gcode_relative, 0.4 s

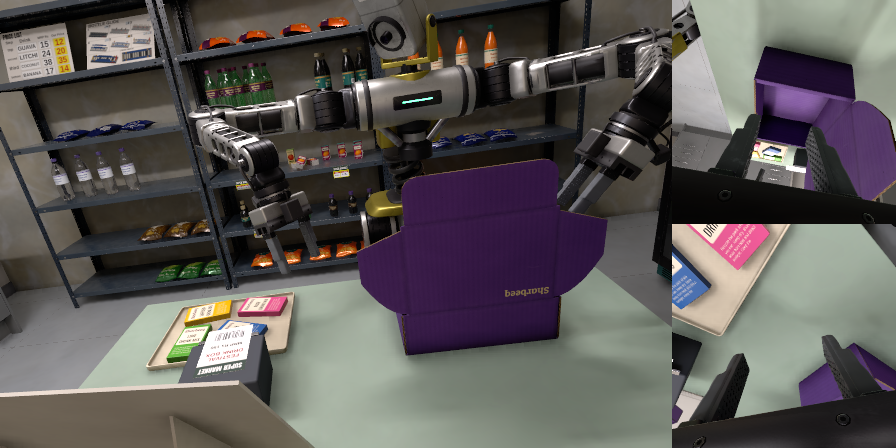R 416 -313 128, 22 21 -95, -74 67 -2, 70. L 485 169 192, -6 -59 -81, 100 -8 -2, 44. Base. Camera 1125 -210 457, -93 -3 -35, 2 99 -15

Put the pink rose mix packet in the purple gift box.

T1 G91 G1 X-29.0 Y-81.1 Z-16.4 A-1.0 B2.1 C23.0 S70.3
